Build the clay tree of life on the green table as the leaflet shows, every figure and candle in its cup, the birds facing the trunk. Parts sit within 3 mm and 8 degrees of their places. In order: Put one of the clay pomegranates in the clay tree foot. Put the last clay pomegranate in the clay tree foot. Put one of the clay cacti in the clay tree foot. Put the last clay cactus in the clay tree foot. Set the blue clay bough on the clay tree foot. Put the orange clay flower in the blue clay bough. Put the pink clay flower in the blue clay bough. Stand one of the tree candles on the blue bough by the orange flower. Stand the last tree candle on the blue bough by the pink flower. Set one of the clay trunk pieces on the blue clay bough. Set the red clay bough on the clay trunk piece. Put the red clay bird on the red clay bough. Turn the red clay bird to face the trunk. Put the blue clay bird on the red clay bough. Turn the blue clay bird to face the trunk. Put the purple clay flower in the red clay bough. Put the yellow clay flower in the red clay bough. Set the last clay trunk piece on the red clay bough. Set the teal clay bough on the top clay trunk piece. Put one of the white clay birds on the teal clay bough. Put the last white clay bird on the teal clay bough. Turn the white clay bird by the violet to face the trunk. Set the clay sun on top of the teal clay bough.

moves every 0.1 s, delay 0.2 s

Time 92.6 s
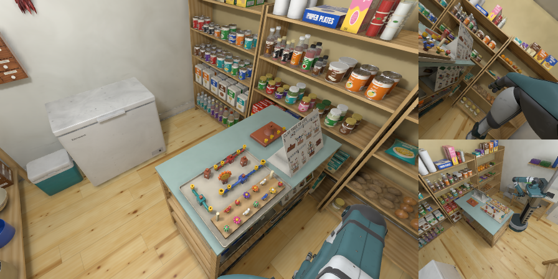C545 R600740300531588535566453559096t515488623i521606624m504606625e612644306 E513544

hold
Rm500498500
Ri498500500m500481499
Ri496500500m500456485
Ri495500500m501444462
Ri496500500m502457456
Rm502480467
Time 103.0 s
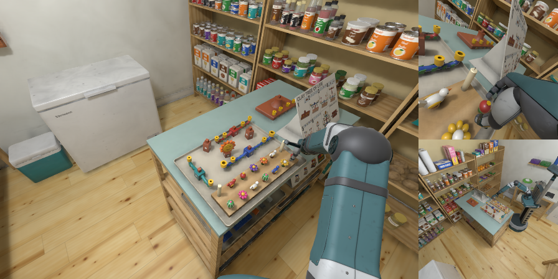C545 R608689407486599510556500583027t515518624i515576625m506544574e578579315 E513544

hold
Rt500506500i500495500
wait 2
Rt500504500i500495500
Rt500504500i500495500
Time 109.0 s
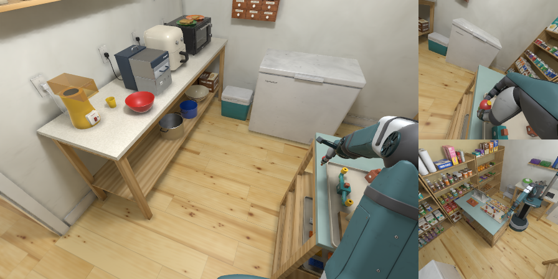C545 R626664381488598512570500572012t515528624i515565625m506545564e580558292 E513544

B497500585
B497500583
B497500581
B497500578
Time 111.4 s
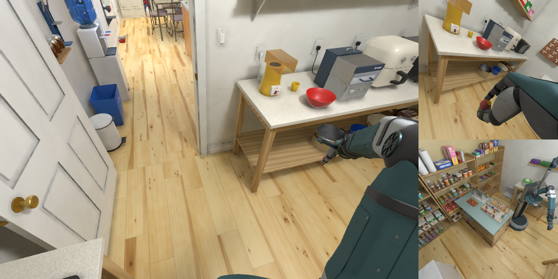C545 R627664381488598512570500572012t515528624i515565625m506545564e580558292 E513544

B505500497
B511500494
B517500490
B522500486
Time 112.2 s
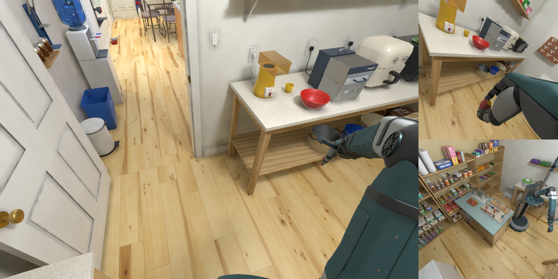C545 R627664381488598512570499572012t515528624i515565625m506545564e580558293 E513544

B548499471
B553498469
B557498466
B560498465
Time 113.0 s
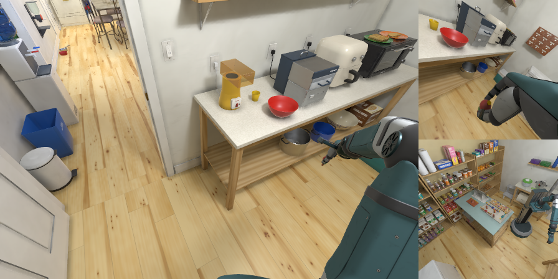C545 R627664381488598512570499572012t515528624i515565625m506545564e580558293 E513544

B573497459
B574497457
B575497456
B576497455
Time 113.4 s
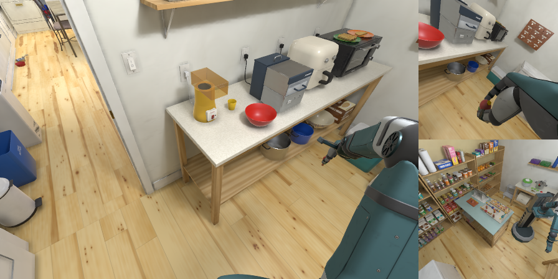C545 R627664381488599512570500572012t515528624i515565625m506545564e580558292 E513544

B577497455
B576497456
B575497456
B573497457
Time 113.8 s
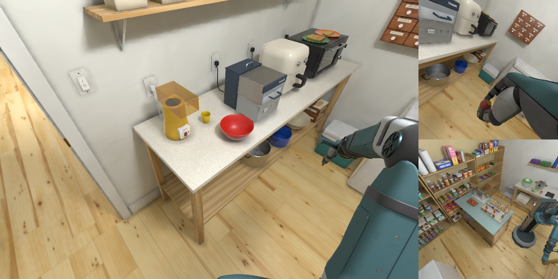C545 R627664381488599512570500572012t515528624i515565625m506545564e580558292 E513544

B571497458
B569497460
B567497462
B564497464
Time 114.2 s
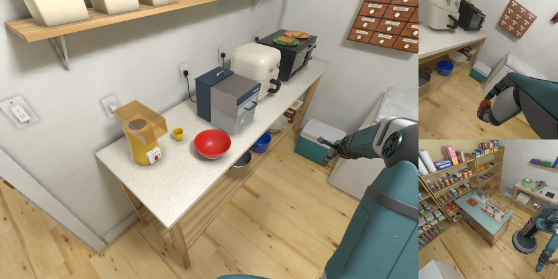C545 R627664381488599512570500572012t515528624i515565625m506545564e582558295 E513544

B560498466
B556498469
B551498470
B547498472
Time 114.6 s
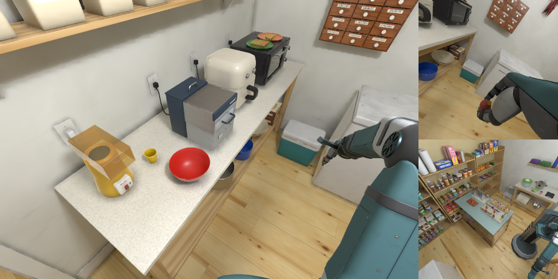C545 R627664381488599512570500572012t515528624i515565625m506545564e581558295 E513544

B543498476
B538499479
B533499483
R499499499 B527499485
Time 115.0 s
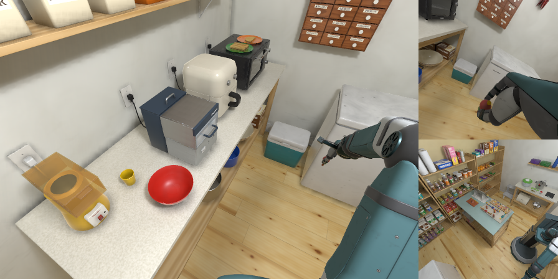C545 R627664381488599512570500572012t515528624i515565625m506545564e581558294 E513544

B522499488
B516499492
B510499494
hold
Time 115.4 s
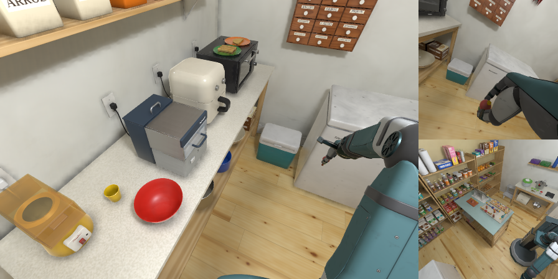C545 R626664381488598512570500572012t515528624i515565625m506545564e580558292 E513544

B503499496
B506499493
B511499490
B515499488
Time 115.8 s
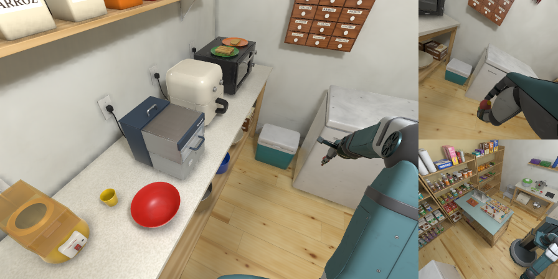C545 R627664381488598512570500572012t515528624i515565625m506545564e580558293 E513544

B520499485
B525499483
B530499481
B534499478
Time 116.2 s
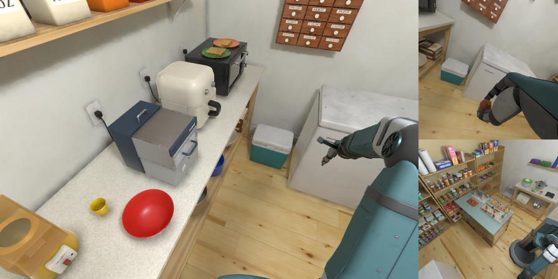C545 R627664381488598512570500572012t515528624i515565625m506545564e580558293 E513544

R501500500 B538499474
B543499471
B547499468
B550499464
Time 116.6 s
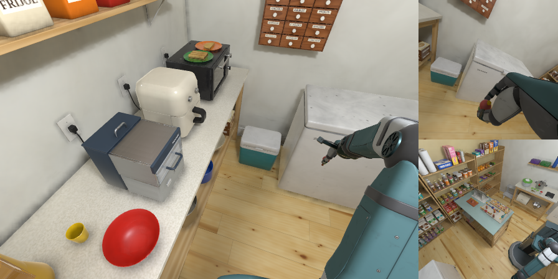C545 R627664381488598512570500572012t515528624i515565625m506545564e580558293 E513544

B553498460
B557498456
R501501500 B560498454
B563498452
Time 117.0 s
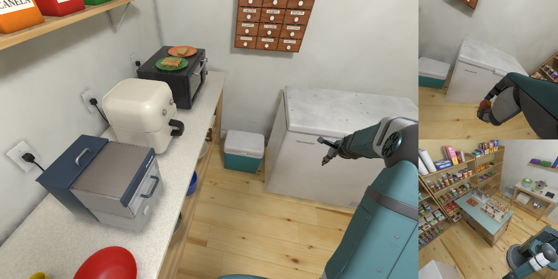C545 R627664381488599512570500572012t515528624i515565625m506545564e582558295 E513544

B566497448
B569497446
B570497445
B572497443
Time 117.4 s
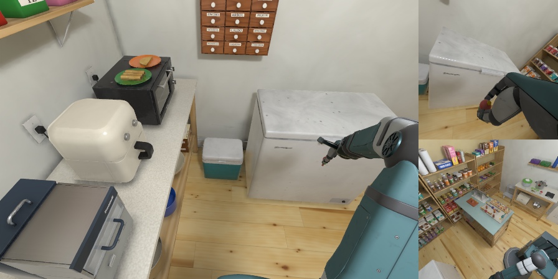C545 R627664381488599512570500572012t515528624i515565625m506545564e582558295 E513544

R501499499 B574496440
B575496439
B575496440
B576496440
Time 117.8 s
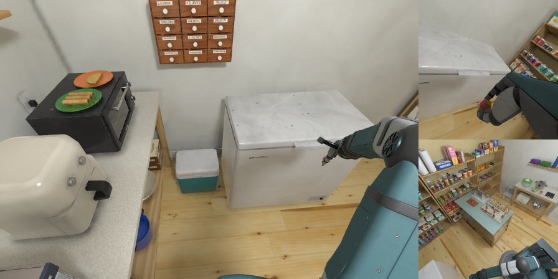C545 R627664381488599512570500572012t515528624i515565625m506545564e580558292 E513544

B577495438
B577495438
B577495440
B576495441
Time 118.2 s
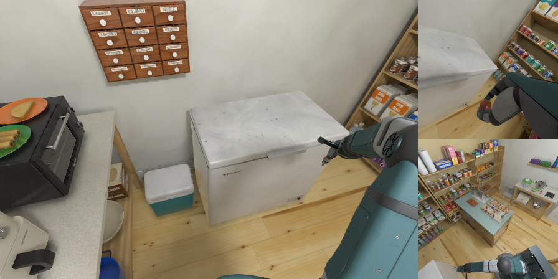C545 R627664381488599512570499572012t515528624i515565625m506545564e583558296 E513544

B575495441
B574496443
B573496445
B571496445
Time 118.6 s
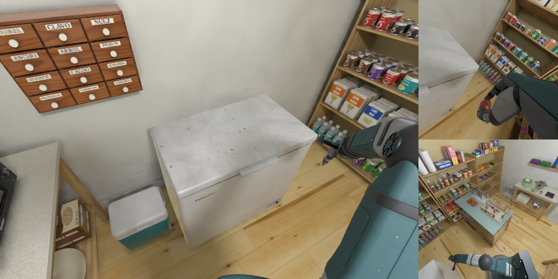C545 R627664381488599512570500572012t515528624i515565625m506545564e582558295 E513544

B568496447
B566496449
B564497452
B561497455
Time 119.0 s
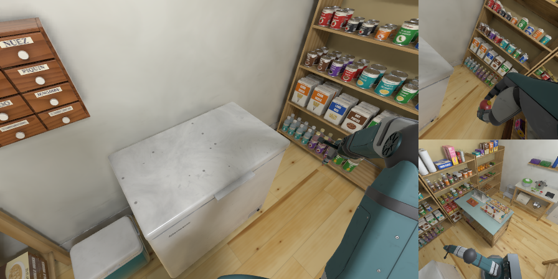C545 R627664381488599512570500572012t515528624i515565625m506545564e580558292 E513544

R500500500 B558497457
B554498459
B551498463
B547498465
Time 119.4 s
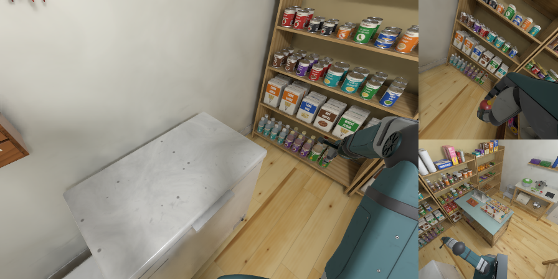C545 R627664381488599512570500572012t515528624i515565625m506545564e580558292 E513544

B543499468
B539499472
R499499499 B535499474
B531499477
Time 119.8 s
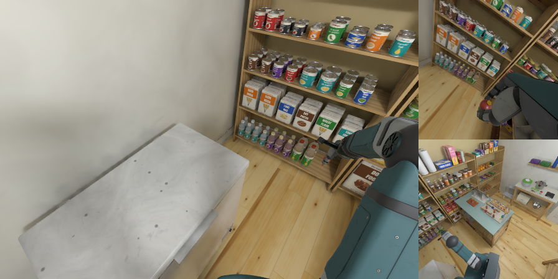C545 R627664381488599512570500572012t515528624i515565625m506545564e580558292 E513544

B526500482
R499499500 B522500486
B517500488
B512500490
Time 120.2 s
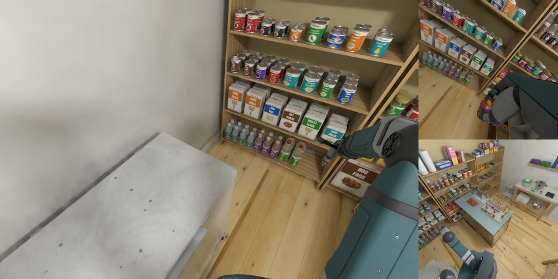C545 R627664381488599512570500572012t515528624i515565625m506545564e580558292 E513544

B507500494
hold
hold
hold
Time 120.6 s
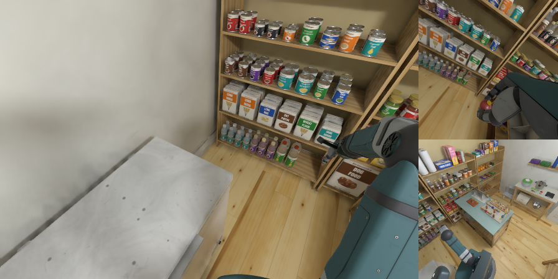C545 R626664381488598512570500572012t515528624i515565625m506545564e580558292 E513544

hold
hold
hold
hold
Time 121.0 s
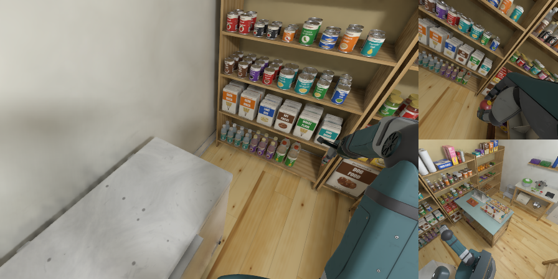C545 R626664381488598512570500572012t515528624i515565625m506545564e580558292 E513544

hold
hold
B502500498
B508500491
B516500481
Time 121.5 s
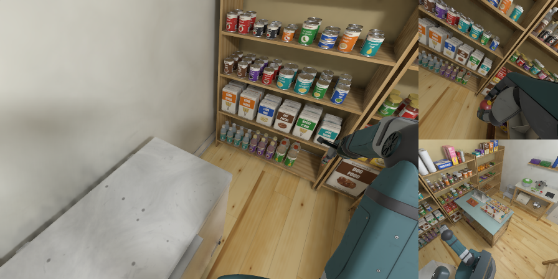C545 R626664381488598512570500572012t515528624i515565625m506545564e580558292 E513544

B524499471
R501501501 B532499463
B539499456
B546498448
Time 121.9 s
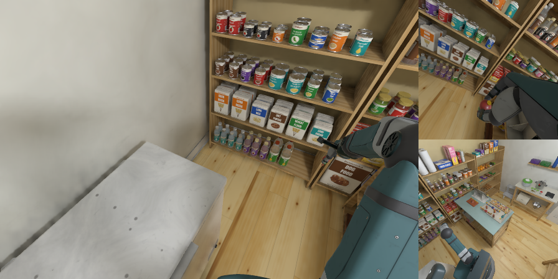C545 R627664381488598512570499572012t515528624i515565625m506545564e581558294 E513544

R501501500t499507499i501492498 B552497438
R502501500 B557497432
B560496427
R501499500 B563496422
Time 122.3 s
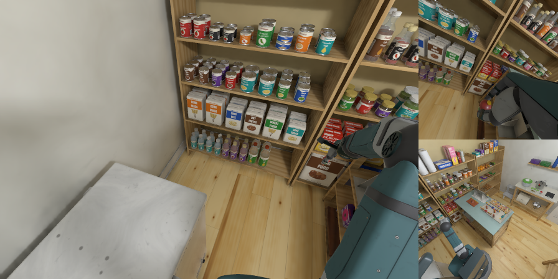C545 R627664381488599512570499572012t515528624i515565625m506545564e580558292 E513544

B566495420
B568495418
B568495417
B567495419
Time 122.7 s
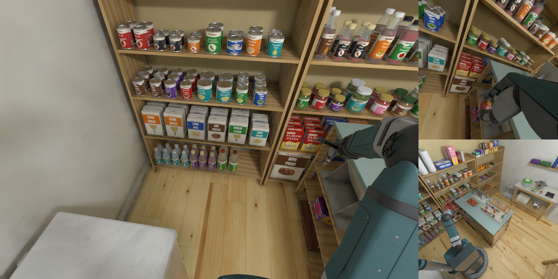C545 R627664381488599512570500572012t514527625i515565625m506545564e583558295 E513544

B565495421
B562495424
B559496429
Rt501508498 B555496435
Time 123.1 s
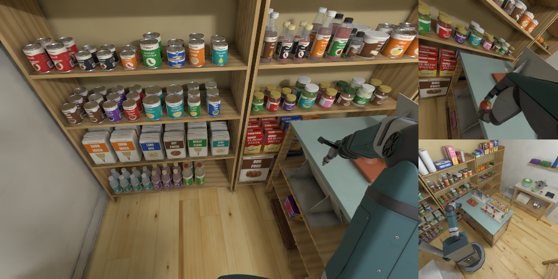C545 R627664381488599512570500572012t514527625i515565625m506545564e580558292 E513544

B549497441
R500500499 B542497449
B536498458
R499499499 B529498467
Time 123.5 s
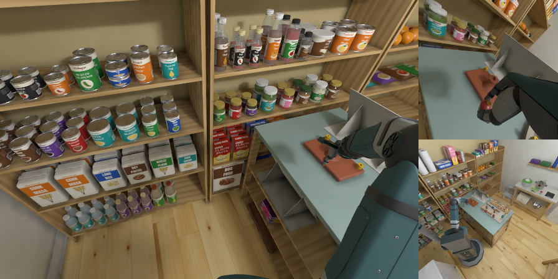C545 R627664380488599512570500572012t514528624i515565625m506545564e580558292 E513544

B521499476
B512499486
R499499499
hold
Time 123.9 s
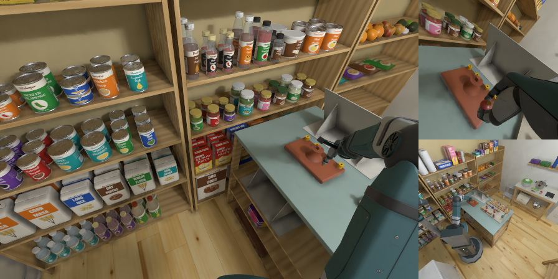C545 R627664381488599512570500572012t514528624i515565625m506545564e579558292 E513544

hold
hold
hold
hold
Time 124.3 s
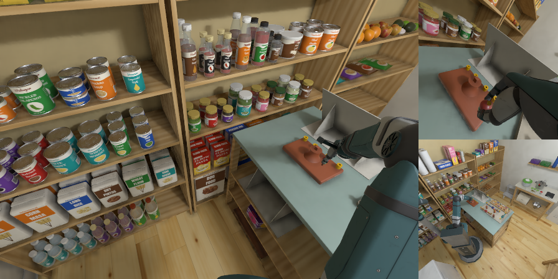C545 R627664381488598512570500572012t514528624i515565625m506545564e580558293 E513544

hold
hold
hold
hold
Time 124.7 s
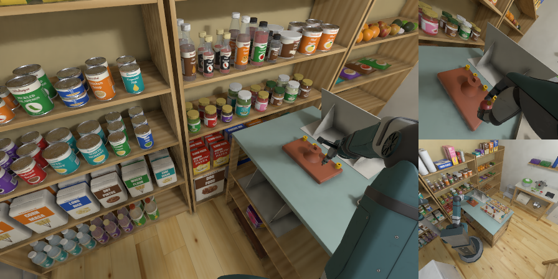C545 R627664381488598512570500572012t514528624i515565625m506545564e580558292 E513544

R503498510t502508498
R507496521500499500500
R511494532499498500500
R513492538
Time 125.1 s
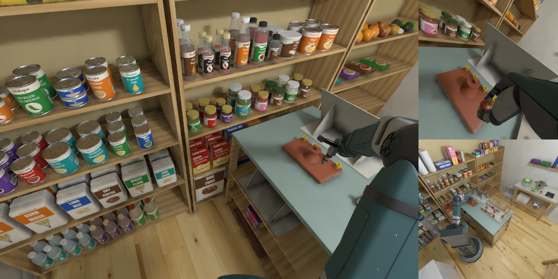C545 R627663384488598512569500572012t515528624i515565625m506545564e580558293 E513544

R515491544500499500500
R516491547500498500500
R516493548499498500500
R516496548
